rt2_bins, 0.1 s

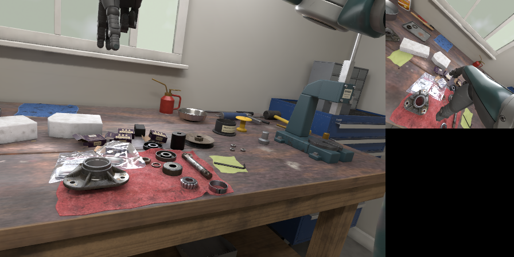R 618 94 1153, 0 0 -100, 100 0 0, 96, tips 15 -12 123, 24 104 125, 6 106 125, -10 40 68, -21 39 60. Camera 88 181 1147, 84 -47 -26, -45 -88 15

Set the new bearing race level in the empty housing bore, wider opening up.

0 125 122 122 127 127 123 43 128 131 128 128 126 128 128 125 128 128 128 128 128 128 128
